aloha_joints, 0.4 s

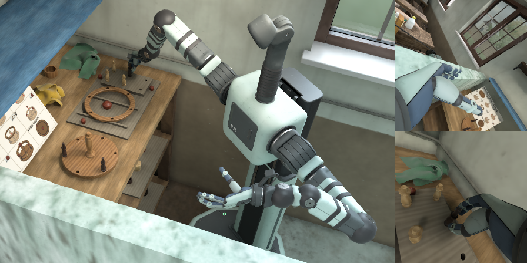R joints 146 54 -71 97 -9 18 45, 161 -737 76, 32 -11 -94, -33 -94 -1, 30, tips 13 18 105, 20 61 105, 6 61 106, -8 34 55. L joints 151 103 64 141 36 1 33, 421 215 446, 34 -93 10, -92 -31 25, 81, tips 13 10 103, 18 -89 104, 3 -89 105, -11 -90 102. Torso joints 757. Base. Camera 1026 869 1553, -44 -54 -72, -83 55 9
[2.631, 1.801, 1.116, 2.463, 0.625, 0.011, 0.574, 1.00, 0.013, 0.010, 0.103, 0.018, -0.089, 0.104, 0.003, -0.089, 0.105, -0.011, -0.090, 0.102, 2.546, 0.948, -1.233, 1.696, -0.164, 0.309, 0.785, 0.37, 0.013, 0.018, 0.105, 0.020, 0.061, 0.105, 0.006, 0.061, 0.106, -0.008, 0.034, 0.055, 0.757, 0.000, 0.000, 0.000]

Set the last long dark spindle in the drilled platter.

[2.631, 1.802, 1.117, 2.464, 0.625, 0.011, 0.574, 1.00, 0.013, 0.010, 0.103, 0.018, -0.089, 0.104, 0.003, -0.089, 0.105, -0.011, -0.090, 0.102, 2.512, 1.005, -1.150, 1.651, -0.109, 0.325, 0.785, 0.37, 0.013, 0.018, 0.105, 0.020, 0.060, 0.105, 0.006, 0.061, 0.106, -0.008, 0.034, 0.055, 0.757, 0.000, 0.000, 0.000]
